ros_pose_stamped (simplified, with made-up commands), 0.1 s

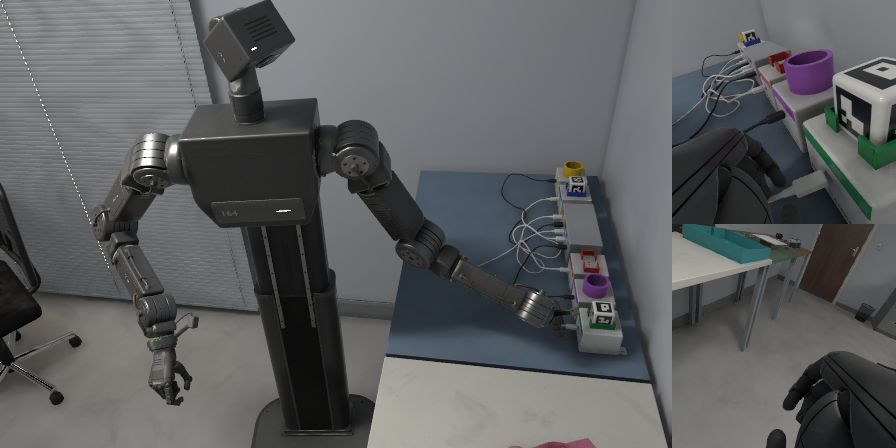R 315 -196 106, 6 34 -94, 98 -17 0, 10, tips 14 23 91, 14 56 92, 5 37 62, -8 34 55, -18 33 50. L 69 693 30, 7 43 -90, 99 -17 0, 9, tips 14 -24 90, 15 -55 92, 5 -37 62, -8 -34 55, -18 -33 50. Base. Camera 1147 277 1152, -81 -9 -58, -5 99 -9
right_pose: {position: {x: 0.3146, y: -0.1960, z: 0.1058}, orientation: {x: -0.754, y: -0.633, z: -0.134, w: 0.112}}
right_gripper: {position: 0.0104}
right_thumb: {thumb_x: 0.0142, thumb_y: 0.0231, thumb_z: 0.0907}
right_index: {index_x: 0.0144, index_y: 0.0556, index_z: 0.0916}
right_middle: {middle_x: 0.0054, middle_y: 0.0366, middle_z: 0.0622}
right_ring: {ring_x: -0.0081, ring_y: 0.0337, ring_z: 0.0554}
right_little: {little_x: -0.0183, little_y: 0.0332, little_z: 0.0497}
left_pose: {position: {x: 0.0687, y: 0.6933, z: 0.0300}, orientation: {x: -0.744, y: -0.629, z: -0.171, w: 0.146}}
left_gripper: {position: 0.0087}
left_thumb: {thumb_x: 0.0144, thumb_y: -0.0245, thumb_z: 0.0905}
left_index: {index_x: 0.0146, index_y: -0.0547, index_z: 0.0920}
left_middle: {middle_x: 0.0052, middle_y: -0.0367, middle_z: 0.0620}
left_ring: {ring_x: -0.0082, ring_y: -0.0341, ring_z: 0.0551}
left_little: {little_x: -0.0179, little_y: -0.0327, little_z: 0.0499}
base: {forward: 0.0000, left: 0.0000, turn_left: 0.000}

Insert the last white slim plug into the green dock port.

right_pose: {position: {x: 0.3146, y: -0.1959, z: 0.1059}, orientation: {x: -0.754, y: -0.633, z: -0.134, w: 0.112}}
right_thumb: {thumb_x: 0.0143, thumb_y: 0.0232, thumb_z: 0.0914}
right_index: {index_x: 0.0143, index_y: 0.0557, index_z: 0.0916}
right_middle: {middle_x: 0.0054, middle_y: 0.0367, middle_z: 0.0624}
right_ring: {ring_x: -0.0083, ring_y: 0.0340, ring_z: 0.0547}
right_little: {little_x: -0.0181, little_y: 0.0332, little_z: 0.0494}
left_pose: {position: {x: 0.0656, y: 0.6933, z: 0.0288}, orientation: {x: -0.745, y: -0.629, z: -0.170, w: 0.146}}
left_gripper: {position: 0.0085}
left_thumb: {thumb_x: 0.0140, thumb_y: -0.0245, thumb_z: 0.0907}
left_index: {index_x: 0.0139, index_y: -0.0539, index_z: 0.0917}
left_middle: {middle_x: 0.0052, middle_y: -0.0366, middle_z: 0.0625}
left_ring: {ring_x: -0.0082, ring_y: -0.0341, ring_z: 0.0552}
left_little: {little_x: -0.0177, little_y: -0.0328, little_z: 0.0501}
base: {forward: 0.0000, left: 0.0001, turn_left: 0.000}
